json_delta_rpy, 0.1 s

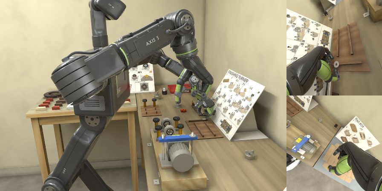R 386 -300 1169, -33 -10 -94, 90 27 -34, 26, tips 15 18 124, 15 75 126, 7 44 74, -10 40 66, -22 39 60. L 464 376 844, 0 0 -100, -64 77 0, 19, tips 16 -23 106, 17 -70 107, 7 -43 74, -10 -40 66, -21 -39 59. Base. Camera 399 -996 1407, -20 94 -29, 98 19 -5

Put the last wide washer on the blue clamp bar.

{"left": {"position": {"x": 0.5, "y": 0.1, "z": -4.1}}}
